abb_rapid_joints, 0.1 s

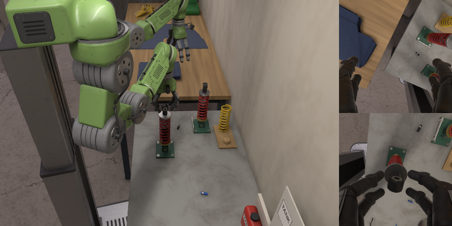R joints -54 -23 88 38 47 -130 100, 319 133 272, 0 0 -100, 100 2 0, 41, tips 18 -27 147, 18 30 146, -18 27 147, -18 -29 146. L joints 32 -6 96 18 128 138 -161, 465 440 359, 0 0 -100, 23 -97 0, 126, tips 18 74 147, 18 -74 147, -18 -74 147, -18 74 147. Torso joints 818. Base. Camera 71 -832 1038, 21 75 -63, 96 -26 1
T_ROB_R: MoveAbsJ [-54.2,-23.1,87.8,38.2,46.8,-129.6,99.8], vmax, fine, tool0;
T_ROB_R: g_MoveTo 40.7;
T_ROB_R: Set_thumb [18.4,-27.0,146.9];
T_ROB_R: Set_index [18.4,29.7,146.2];
T_ROB_R: Set_middle [-18.4,27.1,146.5];
T_ROB_R: Set_ring [-18.4,-29.1,146.2];
T_ROB_L: MoveAbsJ [32.2,-6.0,95.8,18.1,127.7,137.7,-161.4], vmax, fine, tool0;
T_ROB_L: g_MoveTo 126.1;
T_ROB_L: Set_thumb [18.4,74.0,146.6];
T_ROB_L: Set_index [18.4,-74.1,146.5];
T_ROB_L: Set_middle [-18.4,-74.0,146.6];
T_ROB_L: Set_ring [-18.4,74.1,146.5];
Set_torso [818.4];
Set_base [0.0,0.0,0.0];

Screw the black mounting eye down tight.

T_ROB_R: MoveAbsJ [-53.9,-22.4,84.6,42.2,48.4,-132.0,74.8], vmax, fine, tool0;
T_ROB_R: g_MoveTo 40.3;
T_ROB_R: Set_thumb [18.4,-27.4,147.0];
T_ROB_R: Set_index [18.4,28.3,146.3];
T_ROB_R: Set_middle [-18.4,27.9,146.8];
T_ROB_R: Set_ring [-18.4,-28.1,146.7];
Set_base [-0.1,0.3,0.0];
